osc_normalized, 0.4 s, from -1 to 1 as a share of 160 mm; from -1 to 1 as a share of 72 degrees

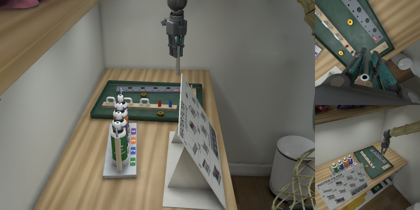R 696 -406 1042, 0 0 -100, -87 -50 1, 17. Base. Camera 814 1047 1557, -2 -88 -48, -100 2 0

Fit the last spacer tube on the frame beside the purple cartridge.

[0.376, 0.376, 0.180, 0.004, 0.004, -0.212, 1.00, 0.000, 0.000, 0.000]
